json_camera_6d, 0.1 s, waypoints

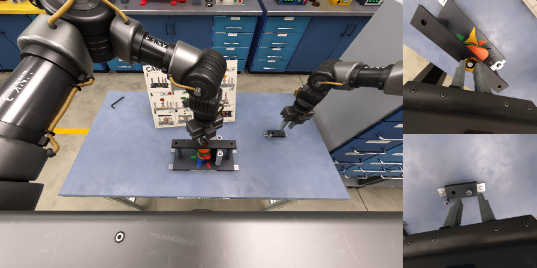R 404 -36 737, 0 54 84, 100 -7 4, 31. L 11 22 578, 0 54 84, 87 -41 26, 18. Base. Head 0 57. Camera 1522, 0 -54 -84
{"right": {"position": [0.404, -0.036, 0.737], "rotation": [-0.085, -0.840, 0.536, 0.996, -0.073, 0.045], "gripper": 0.031}, "left": {"position": [0.011, 0.022, 0.578], "rotation": [-0.486, -0.737, 0.469, 0.874, -0.408, 0.265], "gripper": 0.018}, "base": [0.000, 0.000, 0.000], "head": [0.002, 1.000]}

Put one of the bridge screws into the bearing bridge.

{"right": {"position": [0.405, -0.036, 0.739], "rotation": [-0.085, -0.839, 0.537, 0.996, -0.072, 0.045], "gripper": 0.031}, "left": {"position": [0.008, 0.023, 0.581], "rotation": [-0.495, -0.734, 0.465, 0.869, -0.416, 0.267], "gripper": 0.018}, "base": [-0.001, 0.000, -0.001], "head": [0.003, 1.000]}
